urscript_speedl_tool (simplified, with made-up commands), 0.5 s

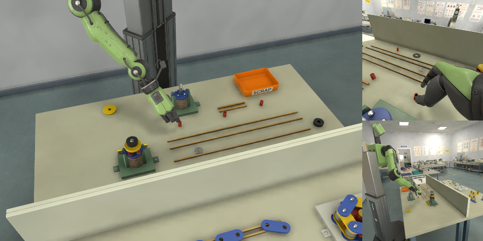R -30 890 876, 40 91 15, 35 0 -94, 14, tips 15 26 125, 15 67 125, 6 44 74, -10 40 66. Base. Camera 1749, -1 72 69, 100 1 0

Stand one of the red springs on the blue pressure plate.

speedl(in_tool([-0.009, -0.002, 0.062, -0.04, 0.00, 0.08]), a=5)
rq_move(218)
set_thumb([0.000, 0.000, 0.000])
set_index([0.000, 0.000, 0.000])
set_middle([0.000, 0.000, 0.000])
set_ring([0.000, 0.000, 0.000])
set_base([0.000, 0.000, 0.000])
